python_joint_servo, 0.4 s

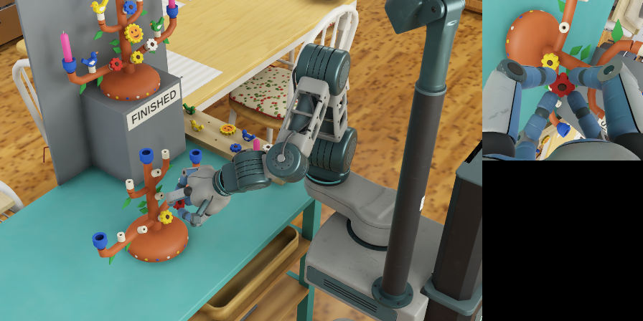R joints 5 -106 10 124 61 33 88, 428 292 1018, 74 6 -67, 60 -50 62, 27, tips 0 -24 157, 23 0 157, 0 22 157, -23 0 157. Torso joints 575. Base. Camera -417 1143 2072, 49 -62 -62, -79 -61 -1
arm.servo_j([0.092, -1.859, 0.173, 2.166, 1.072, 0.568, 1.539])
arm.gripper.move(0.027)
arm.move_thumb(0.000, -0.024, 0.157)
arm.move_index(0.023, 0.000, 0.157)
arm.move_middle(0.000, 0.022, 0.157)
arm.move_ring(-0.023, 0.000, 0.157)
torso.move(0.575)
base.move(0.000, 0.000, 0.000)

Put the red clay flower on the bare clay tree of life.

arm.servo_j([-0.008, -1.755, 0.457, 2.041, 1.102, 0.428, 1.761])
arm.gripper.move(0.012)
arm.move_thumb(0.000, -0.018, 0.154)
arm.move_index(0.012, -0.002, 0.153)
arm.move_middle(0.000, 0.011, 0.152)
arm.move_ring(-0.011, -0.002, 0.152)
